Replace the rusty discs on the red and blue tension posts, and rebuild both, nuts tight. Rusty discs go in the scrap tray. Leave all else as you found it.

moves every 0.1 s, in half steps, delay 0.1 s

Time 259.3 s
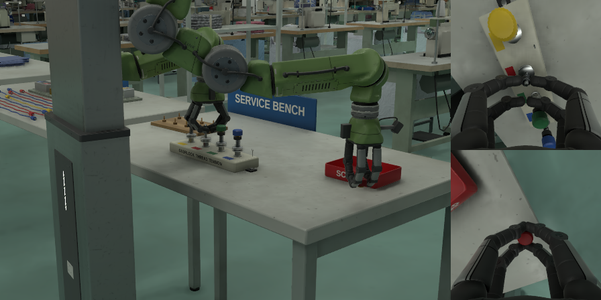C515 R575611590500600500522500402000t519497646i518504646m482502646r482496647e498547588 L486608691499600500594501533009t519512631i518487631m482492629r482509628e414555666

L498506499i500498499m500497500r500503500
Lt500503500i500497500m500497500r500503500
Lt500504500i500495500m500494501r500505501
Li500497500m500494501r500505501
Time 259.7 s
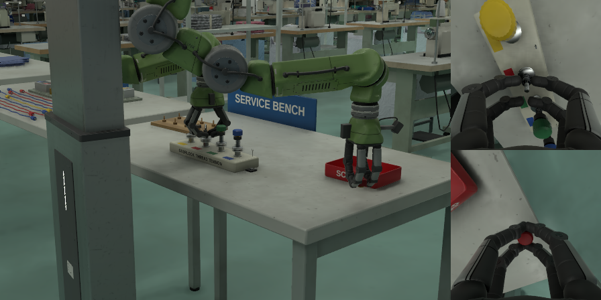C515 R575611590500600500522500402000t519497646i518504646m482502646r482496647e498547588 L486610691500600500594500533015t519515631i518485631m482489629r482512628e414555665

Li500498500m500494502r500505502
hold
L499500502
hold
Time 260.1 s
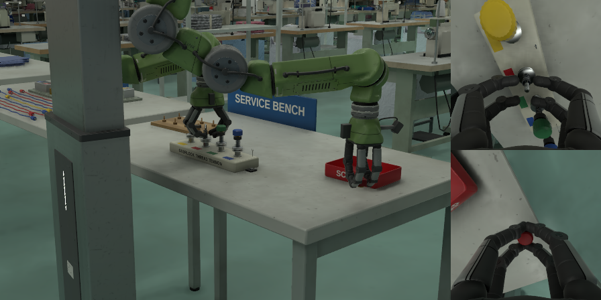C515 R575611590500600500522500402000t519497646i518504646m482502646r482496647e498547588 L486610691500600500594500533020t519518631i518482631m482483631r482517630e414555665

Lr500501500
hold
hold
L498486499
L498470499
